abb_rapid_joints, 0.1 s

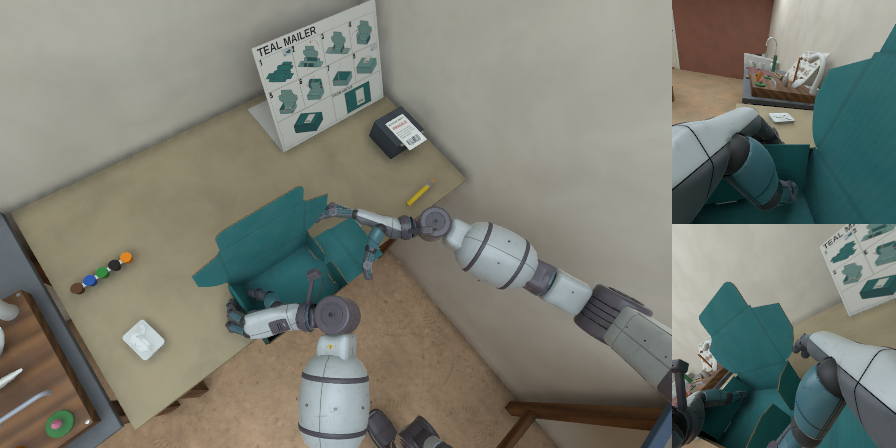R joints 18 40 -25 93 111 -34 -4, 612 -149 77, -5 92 -38, 100 8 5, 119, tips 21 -40 135, 29 156 136, 6 158 135. L joints 23 8 -39 96 -47 -95 137, 654 108 36, 72 7 -70, 1 -100 -9, 30, tips 22 -30 154, 30 -80 155, 6 -81 154. Torso joints 551. Base. Camera 456 173 950, 22 -37 -90, -62 -76 16
T_ROB_R: MoveAbsJ [17.7,39.9,-24.7,93.3,110.6,-34.2,-4.5], vmax, fine, tool0;
T_ROB_R: g_MoveTo 119.0;
T_ROB_R: Set_thumb [21.5,-40.4,134.9];
T_ROB_R: Set_index [29.4,156.3,136.1];
T_ROB_R: Set_middle [5.5,157.6,134.6];
T_ROB_L: MoveAbsJ [22.5,8.2,-39.4,96.4,-46.6,-95.0,136.7], vmax, fine, tool0;
T_ROB_L: g_MoveTo 29.7;
T_ROB_L: Set_thumb [22.1,-30.3,153.6];
T_ROB_L: Set_index [29.8,-79.9,154.9];
T_ROB_L: Set_middle [5.6,-80.8,154.1];
Set_torso [551.0];
Set_base [0.0,0.0,0.0];

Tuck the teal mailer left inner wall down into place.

T_ROB_R: Set_thumb [21.5,-17.0,150.3];
T_ROB_R: Set_index [30.0,133.3,151.8];
T_ROB_R: Set_middle [5.5,139.6,149.6];
T_ROB_L: MoveAbsJ [22.5,8.2,-39.5,96.3,-46.7,-94.9,136.8], vmax, fine, tool0;
T_ROB_L: g_MoveTo 27.5;
T_ROB_L: Set_thumb [21.6,-31.9,153.0];
T_ROB_L: Set_index [29.8,-78.5,154.4];
T_ROB_L: Set_middle [5.6,-80.7,154.1];
Set_base [-0.1,0.0,0.0];
